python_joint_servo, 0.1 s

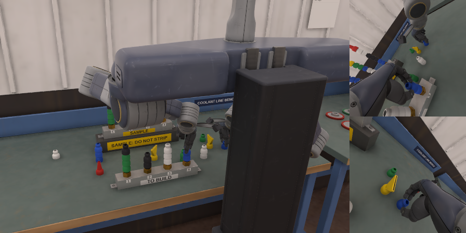R joints 62 41 -87 85 8 -59 44, 555 -310 884, 5 -12 -99, 96 -25 8, 25, tips 15 26 124, 24 65 126, 6 67 125, -10 40 66, -22 39 59. L joints 7 82 -115 104 28 -68 88, 422 -63 965, 15 7 -99, -86 50 -10, 17, tips 14 -29 124, 24 -61 125, 6 -61 126, -10 -43 56, -22 -42 51. Torso joints 683. Base. Camera -546 363 1555, 86 -33 -40, -35 -94 2
right.servo_j([1.085, 0.718, -1.514, 1.477, 0.145, -1.034, 0.773])
right.gripper.move(0.025)
right.move_thumb(0.015, 0.026, 0.124)
right.move_index(0.024, 0.065, 0.126)
right.move_middle(0.006, 0.067, 0.125)
right.move_ring(-0.010, 0.040, 0.066)
right.move_little(-0.022, 0.039, 0.059)
left.servo_j([0.122, 1.427, -2.012, 1.813, 0.489, -1.181, 1.533])
left.gripper.move(0.017)
left.move_thumb(0.014, -0.029, 0.124)
left.move_index(0.024, -0.061, 0.125)
left.move_middle(0.006, -0.061, 0.126)
left.move_ring(-0.010, -0.043, 0.056)
left.move_little(-0.022, -0.042, 0.051)
torso.move(0.683)
base.move(0.000, 0.000, 0.000)

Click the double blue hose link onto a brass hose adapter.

right.servo_j([1.084, 0.709, -1.517, 1.462, 0.135, -1.017, 0.777])
right.gripper.move(0.017)
right.move_thumb(0.015, 0.030, 0.124)
right.move_index(0.024, 0.059, 0.126)
right.move_middle(0.006, 0.062, 0.125)
right.move_little(-0.021, 0.039, 0.059)
left.servo_j([0.122, 1.453, -2.003, 1.828, 0.516, -1.188, 1.531])
left.gripper.move(0.034)
left.move_thumb(0.014, -0.016, 0.124)
left.move_index(0.024, -0.075, 0.125)
left.move_middle(0.006, -0.074, 0.125)
left.move_ring(-0.010, -0.043, 0.059)
left.move_little(-0.022, -0.041, 0.055)
torso.move(0.686)
